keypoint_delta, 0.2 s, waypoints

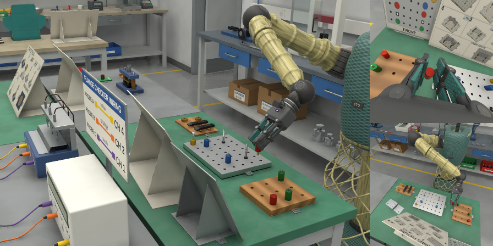R 257 595 1357, -67 65 -36, -46 1 89, 20. Camera 753, 0 37 93, 100 -1 0

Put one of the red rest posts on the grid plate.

R475497547493503518511502482
